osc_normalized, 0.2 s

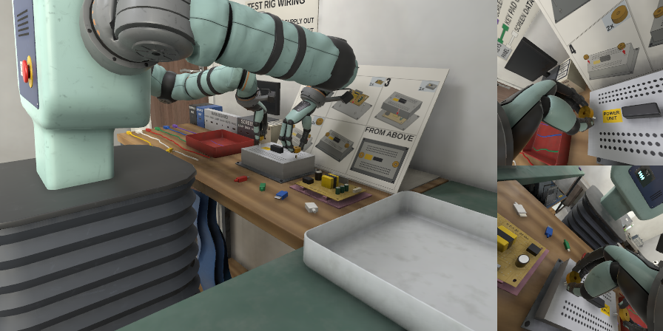R 478 -73 897, 0 0 -100, -98 18 0, 16, tips 13 25 104, 20 55 105, 6 53 105. L 479 77 897, 0 0 -100, -83 -56 0, 16, tips 13 -24 104, 20 -54 106, 5 -52 105. Base. Camera -141 -713 1144, 56 76 -32, 80 -60 -1

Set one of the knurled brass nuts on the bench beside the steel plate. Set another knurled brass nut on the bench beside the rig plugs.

[-0.052, -0.001, 0.072, 0.005, -0.003, -0.106, 0.97, 0.000, 0.000, 0.000, 0.000, 0.000, 0.000, 0.000, 0.000, 0.000, -0.037, 0.002, 0.074, 0.000, -0.001, -0.123, 0.98, 0.000, 0.000, 0.000, 0.000, 0.000, 0.000, 0.000, 0.000, 0.000, 0.000, 0.000, 0.000]
